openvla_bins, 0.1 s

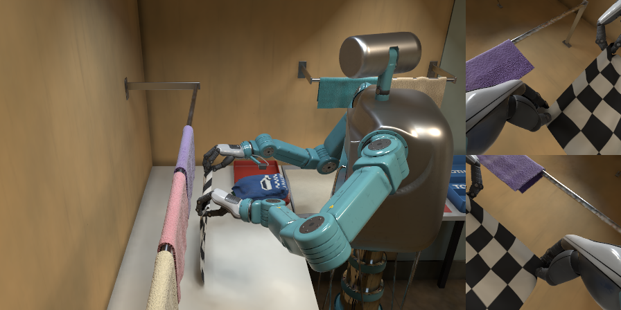R -85 51 1468, -70 70 15, -67 -57 -48, 0, tips 15 44 122, 22 53 126, 5 53 124. L -84 169 1232, -67 50 55, 65 76 9, 0, tips 15 -44 122, 22 -54 125, 4 -52 123. Base. Camera 986, 0 -89 -45

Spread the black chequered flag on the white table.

130 130 130 130 129 126 0 128 128 128 128 128 128 128 128 128 130 130 129 128 129 125 0 128 128 128 128 128 128 128 128 128 128 128 128
